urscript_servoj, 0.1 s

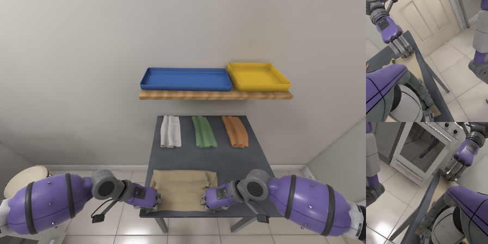R joints 41 54 -67 109 74 -44 -52, 284 -117 13, 0 0 -100, 0 100 0, 4, tips 16 42 121, 20 59 123, 4 62 124, -13 61 122. L joints 44 56 -72 109 77 -40 -53, 286 131 14, 0 0 -100, -1 100 0, 5, tips 16 -41 121, 21 -60 123, 4 -62 124, -13 -62 122. Torso joints 495. Base. Head 0 45. Camera 131 0 631, 71 0 -70, 0 -100 0
servoj([0.7075, 0.9351, -1.1729, 1.8982, 1.2848, -0.7594, -0.9085]) # right
rq_move(245) # right
set_thumb([0.016, 0.042, 0.121]) # right
set_index([0.020, 0.059, 0.123]) # right
set_middle([0.004, 0.062, 0.124]) # right
set_ring([-0.013, 0.061, 0.122]) # right
servoj([0.7720, 0.9811, -1.2546, 1.8938, 1.3388, -0.7063, -0.9257]) # left
rq_move(243) # left
set_thumb([0.016, -0.041, 0.121]) # left
set_index([0.021, -0.060, 0.123]) # left
set_middle([0.004, -0.062, 0.124]) # left
set_ring([-0.013, -0.062, 0.122]) # left
set_torso([0.495])
set_base([0.000, 0.000, 0.0000])
set_head([-0.0008, 0.7802])

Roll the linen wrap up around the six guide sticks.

servoj([0.7080, 0.9300, -1.1737, 1.8992, 1.2766, -0.7612, -0.9001]) # right
rq_move(254) # right
set_thumb([0.016, 0.043, 0.120]) # right
set_index([0.020, 0.057, 0.123]) # right
set_middle([0.004, 0.060, 0.124]) # right
set_ring([-0.013, 0.060, 0.122]) # right
servoj([0.7722, 0.9775, -1.2550, 1.8954, 1.3316, -0.7073, -0.9184]) # left
rq_move(255) # left
set_thumb([0.016, -0.044, 0.120]) # left
set_index([0.020, -0.057, 0.123]) # left
set_middle([0.004, -0.060, 0.124]) # left
set_ring([-0.013, -0.059, 0.122]) # left
